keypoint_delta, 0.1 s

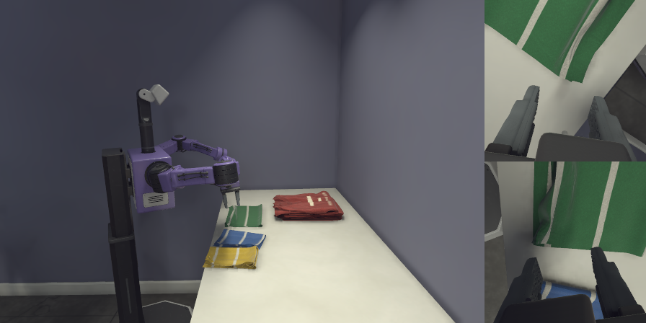R -69 545 1523, 8 100 3, 97 -9 23, 53. L -94 543 1785, 21 97 -7, -93 18 -33, 53. Base. Camera 1456, -1 21 98, 100 3 0

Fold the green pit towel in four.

R500500500500500500500500500 L500500500504499502495500500
